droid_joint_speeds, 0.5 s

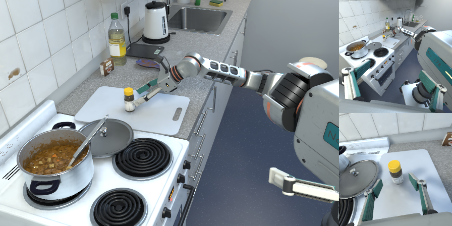R joints 131 135 -110 116 -140 65 -5, 359 -800 83, 71 -40 -58, -49 -87 0, 85. L joints 77 29 -27 118 -94 101 -49, 357 43 393, -16 -86 -48, -94 28 -19, 144. Torso joints 288. Camera 756 296 807, -36 -74 -57, -90 44 0

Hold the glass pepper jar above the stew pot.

[0.12, -0.10, -0.23, -0.23, 0.00, -0.25, 0.06, 0.41, 0.00, 0.00, 0.00, 0.00, 0.00, 0.00, 0.00, 0.00, 0.000]
